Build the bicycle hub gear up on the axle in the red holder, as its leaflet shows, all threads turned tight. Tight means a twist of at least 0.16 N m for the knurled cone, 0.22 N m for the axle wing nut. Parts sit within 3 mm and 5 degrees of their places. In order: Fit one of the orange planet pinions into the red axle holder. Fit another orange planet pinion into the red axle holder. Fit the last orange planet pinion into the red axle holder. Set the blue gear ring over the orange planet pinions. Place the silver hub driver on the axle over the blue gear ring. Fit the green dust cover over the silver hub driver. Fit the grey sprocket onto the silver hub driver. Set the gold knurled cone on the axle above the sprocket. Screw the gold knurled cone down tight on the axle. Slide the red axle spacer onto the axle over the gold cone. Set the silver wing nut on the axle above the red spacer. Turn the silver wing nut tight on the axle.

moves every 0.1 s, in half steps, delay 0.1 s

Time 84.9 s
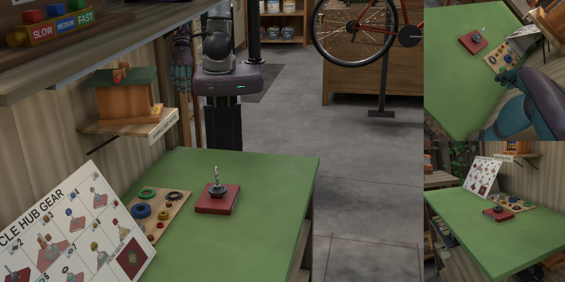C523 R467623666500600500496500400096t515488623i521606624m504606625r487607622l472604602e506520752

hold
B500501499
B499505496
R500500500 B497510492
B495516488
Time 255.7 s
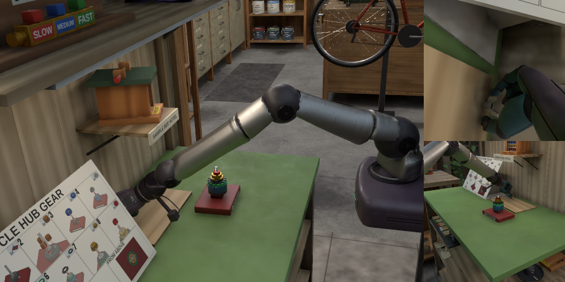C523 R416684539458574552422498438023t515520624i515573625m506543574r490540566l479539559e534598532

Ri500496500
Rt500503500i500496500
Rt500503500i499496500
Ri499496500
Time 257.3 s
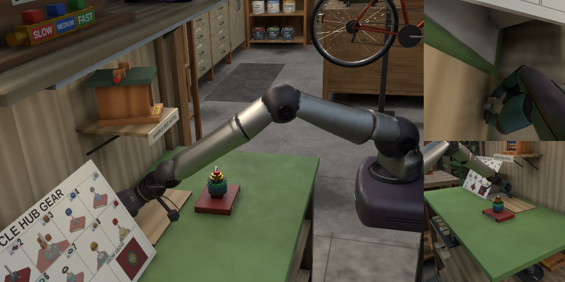C523 R416684539458574552422498438006t515530624i516558625m506544571r490540563l479539557e534598532

Rm500500497l500500498
Rm500500497r500500497l500500498
hold
R506490502t501510497m500500497r500501497l500501498
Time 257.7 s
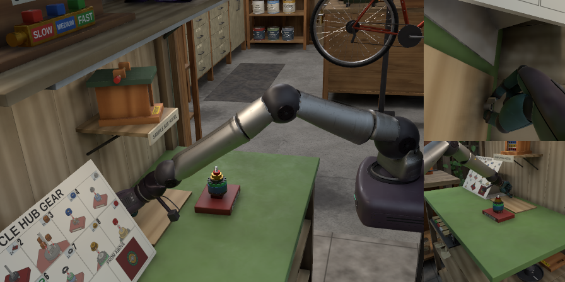C523 R416684539458574552422498438006t515530625i516559626m506544568r490540559l479540554e534598532

R510474502500502500500
R524456505500506500500m500500497l500501498
R544444509499512502500r499501499
R566436514499520502500
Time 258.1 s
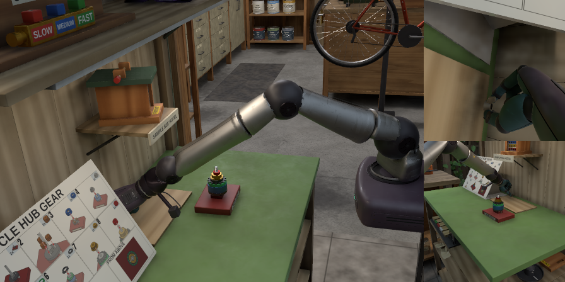C523 R417681539458574552421498439006t515530624i516559626m506544565r490541557l478541552e536595531

R585428519499526502500m500501498r500501499l500501500
R599426527502532501500
R608428533502538501500
R610438538502544501500
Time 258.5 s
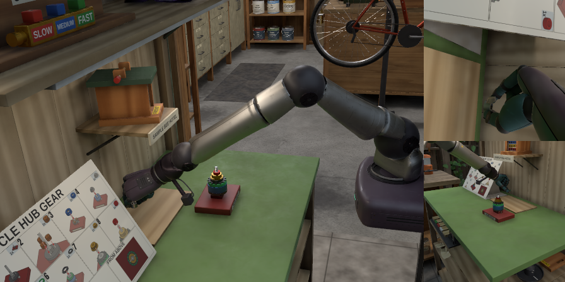C523 R432668543466574558413498451007t515530624i516559626m506545562r490542556l478542551e546584520

R605452540500546500500
R599464544500548500500e563512398
R592474546500550500500e553526407
R590476545501550498500e547532415
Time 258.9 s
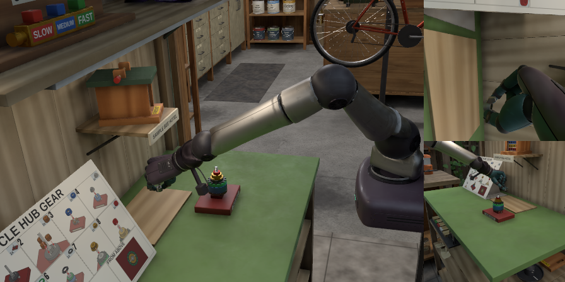C523 R450661550481574564403497475007t515530624i516559626m506545562r490542556l478542551e559579503

R588474544501550498500
R590470545501548498500
R592466546501548498500
R592466546501548498500
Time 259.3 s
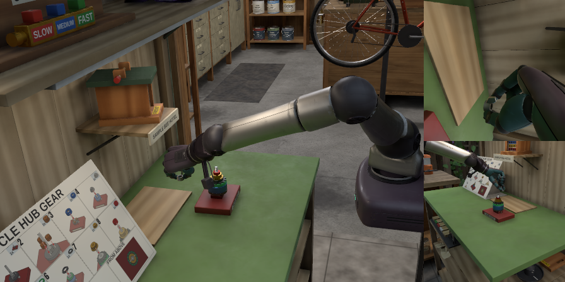C523 R463658556498575567400498499007t515530624i516559626m506545562r490542556l478542551e566583491

R590468545500548500500
R582474542502546501500
R575482539501542498500
R560494533501534498500
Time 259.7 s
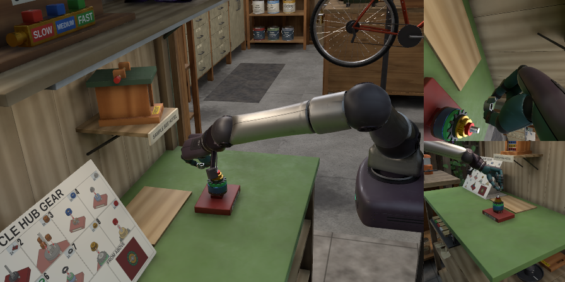C523 R478652563515575564403498526007t515530624i516559626m506545562r490542556l478542551e572586485

R548508526501526498500
R532514517501516498500
R518510509
R509504506500504500500
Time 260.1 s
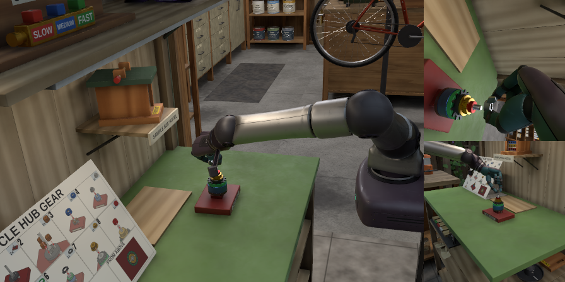C523 R487653568526575561409498542007t515530624i516559626m506545562r490542556l478542551e572589482

hold
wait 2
R506500502
R507502503
R507504503
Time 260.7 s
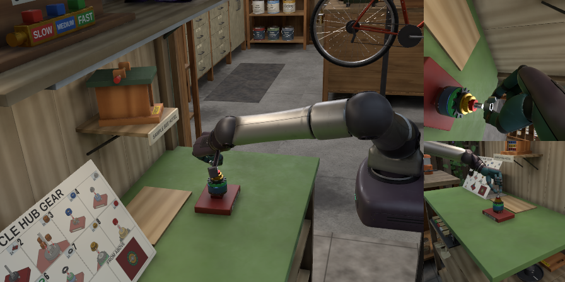C523 R488654568528575561410498543007t515530624i516559626m506545562r490542556l478542551e572589482

R504506501
R502510501
R501510503
hold
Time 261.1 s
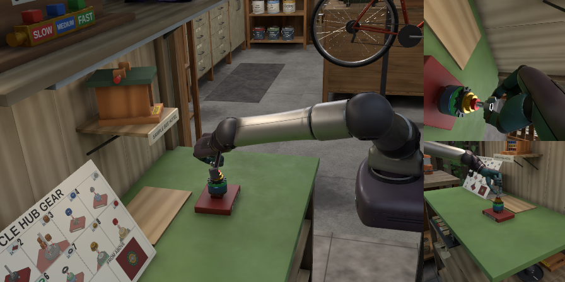C523 R488655568528575561410498543007t515530624i516559626m506545562r490542556l478542551e572590482

R504502501
R504500501
hold
hold
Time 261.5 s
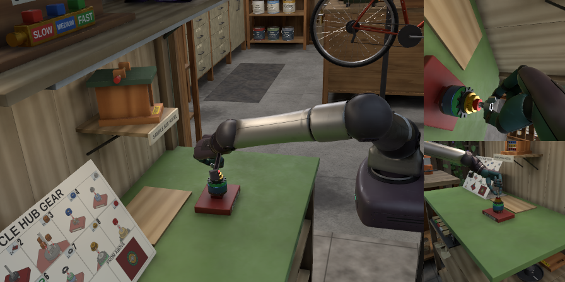C523 R488656568528575561410498543007t515530624i516559626m506545562r490542556l478542551e572590482

R502504501
R502508501
R502510501
R502510501500502500500
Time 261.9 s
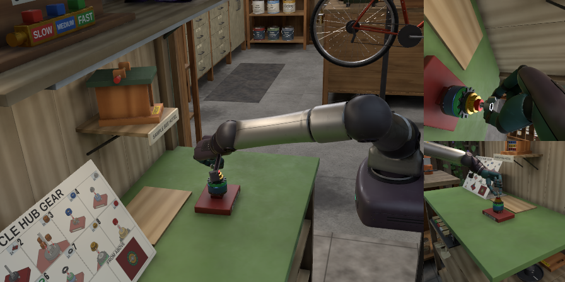C523 R488657568528575561410498543007t515530624i516559626m506545562r490542556l478542551e572591482

R501506503500514500500
R499502502500528500500
R499500504500540500500
R499500504500544500500
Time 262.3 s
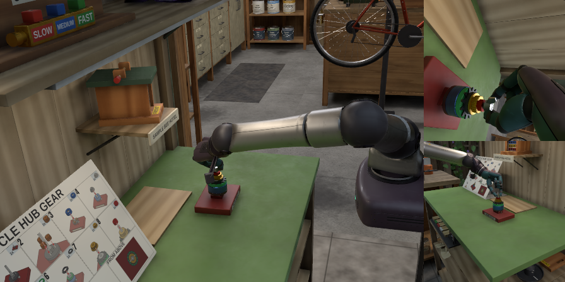C523 R488658568533574558414498551006t514531624i516559626m506545562r490542556l478542551e569594481

R498498506500546500500
R498498506500546500500
R498498506500546500500t503509497i502490496r499501499e448546522
R498498506500546500500
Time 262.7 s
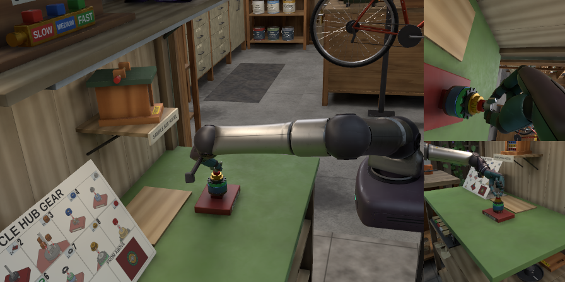C523 R488658569547574547430498572007t514531624i516559626m506545562r490542556l478542551e562601483

R499500504500546500500
R500498504500544500500
R500498504500532500500
R501498503
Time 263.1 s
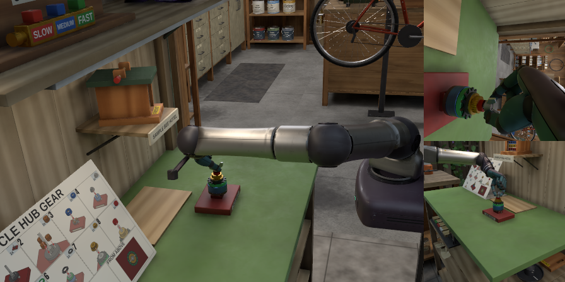C523 R488658569556574536449498586007t514530624i516559625m506545562r489543556l478542551e553607488

hold
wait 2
Rt501505499i500495499
Rt499500500i500499500
Rt500498500i500502500
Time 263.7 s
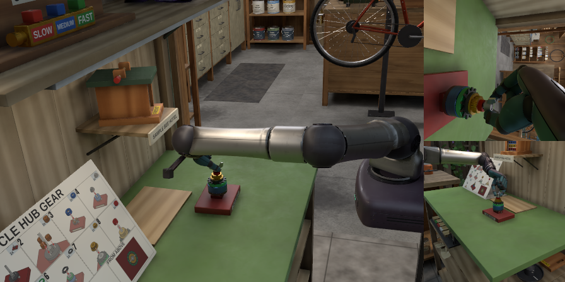C523 R488658569559574531456498590007t514530624i516559625m506545562r489543556l478542551e551608490

Rt500496500i500504500
Rt501489500i500512499m500500502r500499502l500499501
Rt501491500i500513499m500499507r501497503l501498505
Rt501495500i500509500m500499506r500499505l500499503
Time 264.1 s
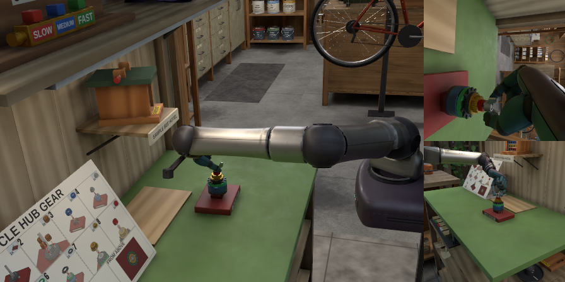C523 R488658569559574531455498589015t514525624i516565626m506545563r489543556l478542551e551608490

Ri499503500m500500506r500499503l501499505
Rm500500506r500501505l501499504
Rr500499505
R504496501497496503500r500499504l500499502
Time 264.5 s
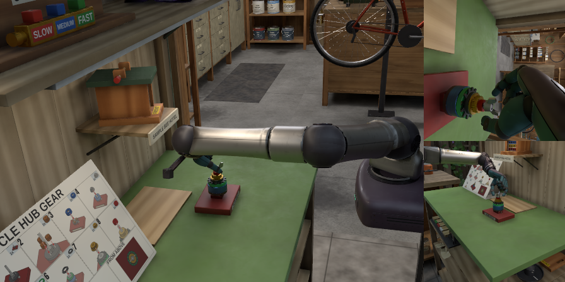C523 R488658569559574531455498589024t515520624i515574625m507544571r490541561l478540557e551608490

R504490501494490510500r500500502l500500501
R506482500489480517500r500500501
R508478501487474523500
R510476502483470526500
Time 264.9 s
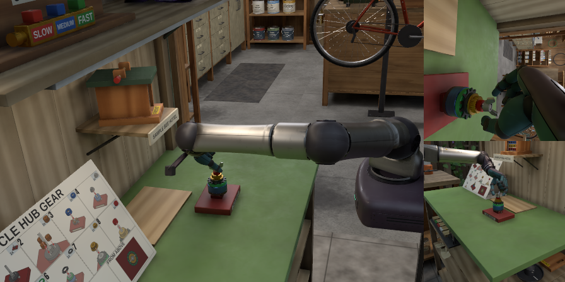C523 R488657569554578532451498587024t515520624i515574625m507544574r490540565l478539559e554605488

R510478502481468527500
R510478502479466526500
R509480504477466525500
R509482504477466525500
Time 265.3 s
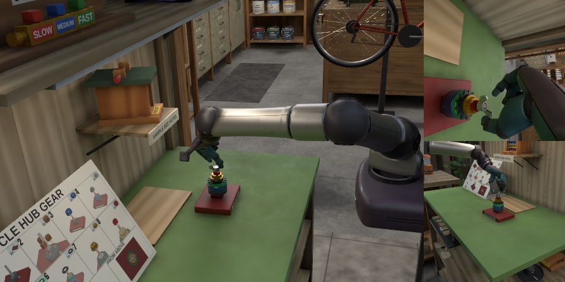C523 R488654569537588531436499577024t515520624i515574625m507544574r490540566l478539559e563592487

R509484506475468524500
R509488504473468524500
R509490506472466521500
R508492507471466518500
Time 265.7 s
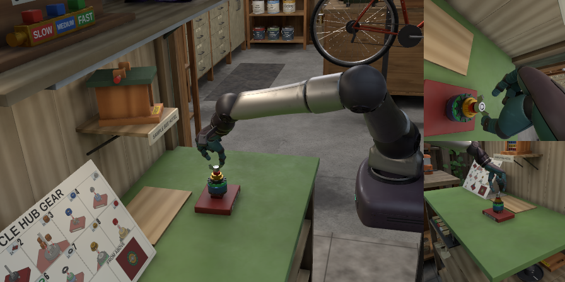C523 R489652569519595523423499564024t515520624i515574625m507544574r490540566l478539559e572576494

R506492507471466518500
R507494505470468516500
R507494505472472515500
R505492504478478511500
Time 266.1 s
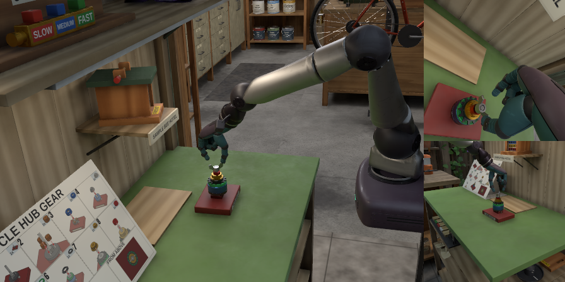C523 R489651569505599509412500547024t515520624i515574625m507544574r490540566l478539559e579559513

hold
R502496501494494504500
hold
R504498501
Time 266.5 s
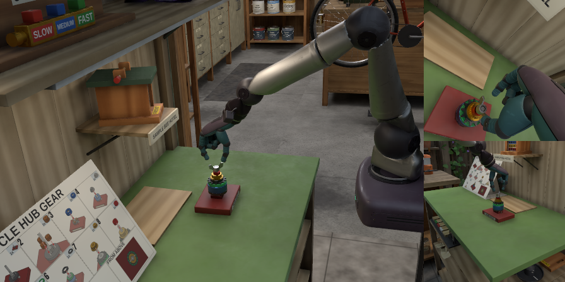C523 R489651569500600500408500539024t515520624i515574625m507544574r490540566l478539559e582553526

hold
hold
Rt500497501i501505501m499500504
Rt500487502i502514502m499504522
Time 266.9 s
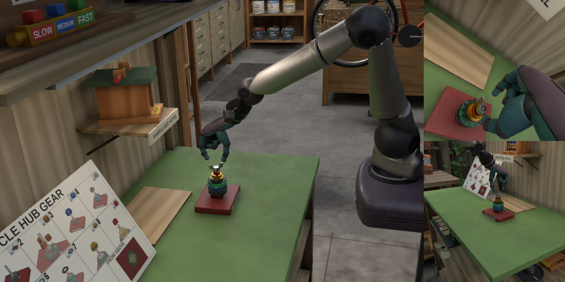C523 R489650569500600500408500538024t515520624i515574625m506544574r490540566l478539559e583553526

Rt500476501i505523501m498526544
Rt500473498i506522499m500551544
Rt500480497i506517497m499552526
Ri504509498m502538507
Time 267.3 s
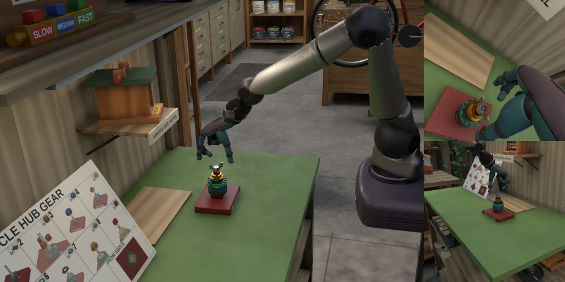C523 R489650569500600500408500539080t515494625i521599626m504579623r490540566l478539559e583553526

Rm501518500
hold
R504498501500496500500t500505501i500492501m501493500e497498501
R504500501500472500500t500516501i500488501m501488500e500490532
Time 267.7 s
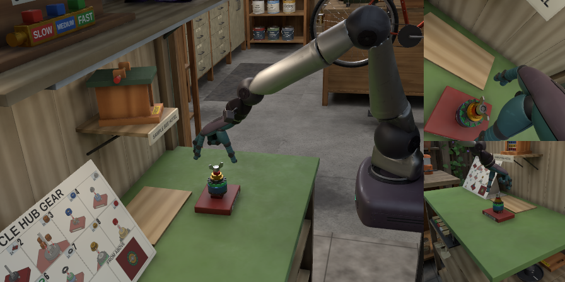C523 R489650569500600500408500538096t515488623i523605624m506606625r490540566l478539559e583553526

R504500501500446500500t500516501i500487500m500488500
R503500503500422500500t500513500i500489500m500488500
R503494503499406502500t500512500i500488500m500488500e493492598
R502494501499394502500t500507500i500495500m500489500
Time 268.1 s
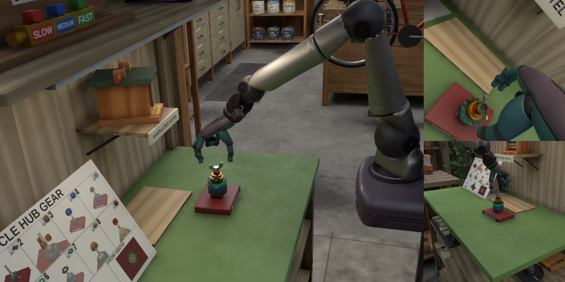C523 R489651570501600500400501509068t515505624i523588625m506589625r490540566l478539559e583551535

R500494500499384504500t500506500i500496500m500495500
R500496500497380503500t500502500i500499500m500499500
R502496501497378501500t500506500i500496500m500499500r500500499l500500499
R502498501498388499500t500501500i500499500m500498500r500500501l501500500
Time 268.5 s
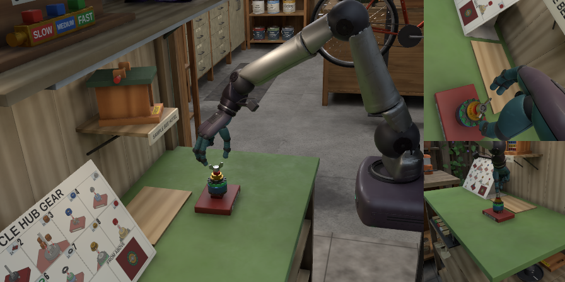C523 R489651569500600501411501454055t515512624i523583625m506582625r490540566l478539559e577553548

R499504497502420494500t500506500i500497500m500495500r500500499l501500499
R493512495508458490500t500498500i500499500m500499500r500500501l500500501
R489518491515486489500t500498500l500500501
R487522490517496490500
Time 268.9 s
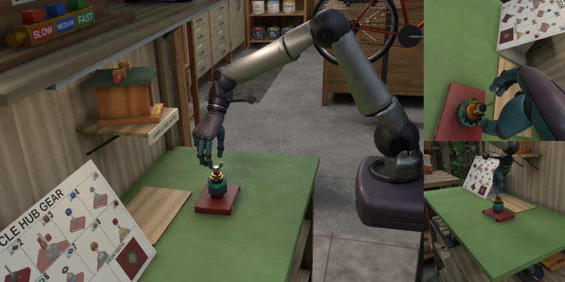C523 R488652569503600504446505416049t515515624i523580625m506579625r490540566l479539559e568558555

R487526490515500491500
R490526494512500492500
R493524495509500493500
R500518496
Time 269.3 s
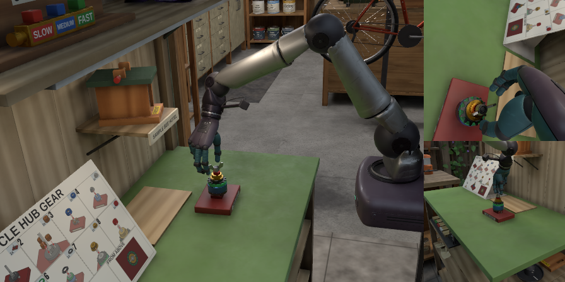C523 R486656568508599512447514417052t515514624i523580625m506580625r490540566l479539560e564560552

R510512491
R520504487
R526500478502500501500
R524498473
